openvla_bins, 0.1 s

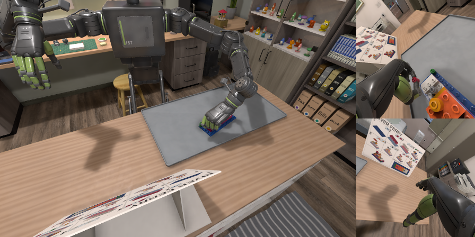R -400 -139 517, -1 70 71, 17 70 -69, 96, tips 15 -12 123, 21 106 124, 4 106 125, -13 107 122, -28 104 102. L 144 40 722, -5 71 70, 90 -27 33, 4, tips 18 -33 106, 18 -59 108, 6 -44 63, -10 -42 56, -22 -42 51. Base. Camera 1390, 1 -70 -71

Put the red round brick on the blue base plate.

128 128 128 128 128 128 255 128 128 128 128 128 128 128 128 128 128 128 128 128 128 128 128 132 132 128 128 128 0 128 128 128 128 128 128 128 128 128 128 128 128 128 128 128 128 128 128
